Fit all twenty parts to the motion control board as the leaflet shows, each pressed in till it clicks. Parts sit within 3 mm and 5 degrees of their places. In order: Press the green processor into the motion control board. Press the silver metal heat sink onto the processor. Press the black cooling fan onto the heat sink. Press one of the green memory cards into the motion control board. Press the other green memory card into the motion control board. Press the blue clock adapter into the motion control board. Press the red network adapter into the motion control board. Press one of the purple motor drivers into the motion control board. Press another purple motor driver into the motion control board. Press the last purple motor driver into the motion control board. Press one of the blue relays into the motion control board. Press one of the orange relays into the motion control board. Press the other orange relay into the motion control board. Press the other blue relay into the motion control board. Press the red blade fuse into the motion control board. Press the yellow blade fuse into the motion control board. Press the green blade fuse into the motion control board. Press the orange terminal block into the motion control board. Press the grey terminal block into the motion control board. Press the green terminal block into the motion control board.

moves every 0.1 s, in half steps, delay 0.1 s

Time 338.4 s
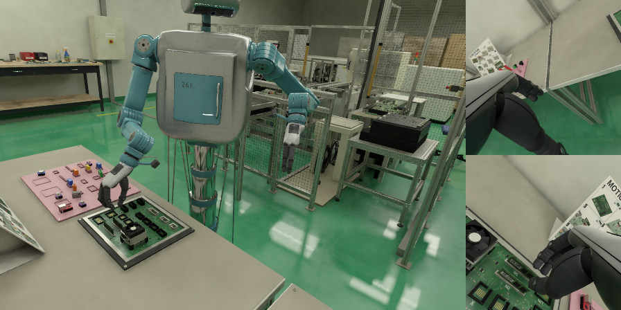C522 R408633456496600497433495426014t515532624i523560625m506561625e395585543 L551598483500600501520499598096t515512623i521394624m504394625e584561573

B456477500
B461479500
B472485500
B487493500
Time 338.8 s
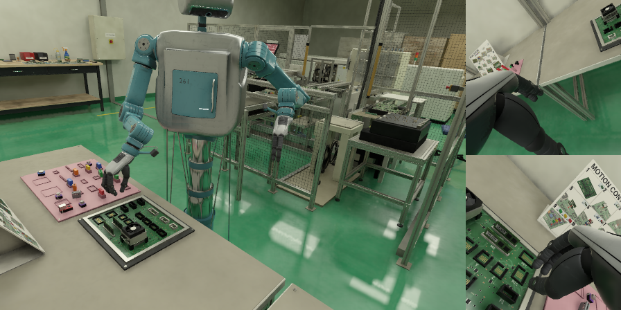C522 R402632478496600497433495426014t515532624i523560625m506561625e389585564 L544598505500600500520500598096t515512623i521394624m504394625e578561594

hold
hold
hold
hold
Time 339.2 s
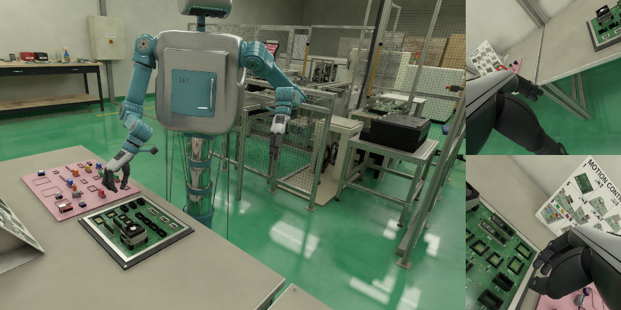C522 R401632481496600497433495426014t515532624i523560625m506561625e388585567 L543598508500600500520500598096t515512623i521394624m504394625e577561597

hold
hold
hold
hold
